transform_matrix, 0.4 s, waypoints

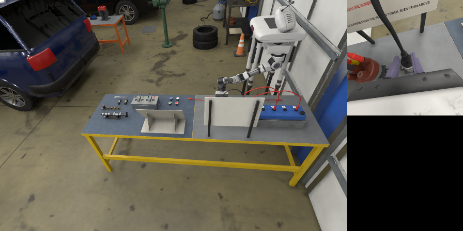R 729 -535 182, 76 0 -65, 0 -100 0, 30. Base. Camera 2075 -694 1356, -70 -16 -69, -13 99 -10
matrix: 0.651 0.005 0.759 0.729 0.001 -1.000 0.005 -0.535 0.759 -0.002 -0.651 0.182; gripper: 0.030
base: 0.000 0.000 0.000

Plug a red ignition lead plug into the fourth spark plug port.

matrix: 0.659 0.175 0.731 0.664 0.128 -0.985 0.120 -0.524 0.741 0.014 -0.672 0.197; gripper: 0.040
